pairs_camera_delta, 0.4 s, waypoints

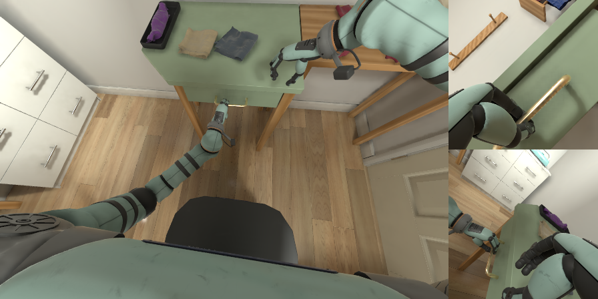R 161 -196 415, -1 31 95, -86 -49 15, 28, tips 13 19 104, 17 59 105, 4 60 106. L 11 -188 634, 22 -56 80, -10 80 59, 0, tips 14 -40 102, 15 -46 105, 5 -39 104. Base. Camera 1201, -4 -33 -94

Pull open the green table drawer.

R: position x=+0 y=+0 z=+0 grip=+1 thumb thumb_x=+0 thumb_y=+0 thumb_z=+0 index index_x=+0 index_y=+0 index_z=+0 middle middle_x=+0 middle_y=+0 middle_z=+0 | L: position x=-18 y=+140 z=-46 rotation rx=-26.4 ry=-6.3 rz=+3.3 grip=+1 thumb thumb_x=+2 thumb_y=-16 thumb_z=-8 index index_x=+2 index_y=+16 index_z=-7 middle middle_x=+0 middle_y=+6 middle_z=-2 | base forward=+0 left=+0 turn_left=+0.0
